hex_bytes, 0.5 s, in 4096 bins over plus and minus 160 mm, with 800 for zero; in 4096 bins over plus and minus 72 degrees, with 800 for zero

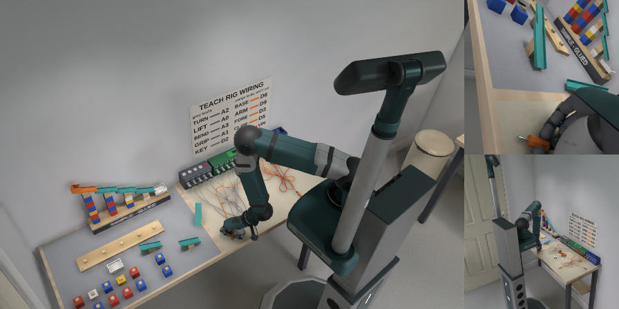R 22 1454 941, 0 100 0, -96 0 29, 4, tips 18 33 106, 18 60 107, 7 44 74. Base. Camera 1449, 1 71 70, 100 -1 0

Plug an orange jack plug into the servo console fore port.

7F3804802800800800FFF8088897C481B7947C28007FE7E8800800800
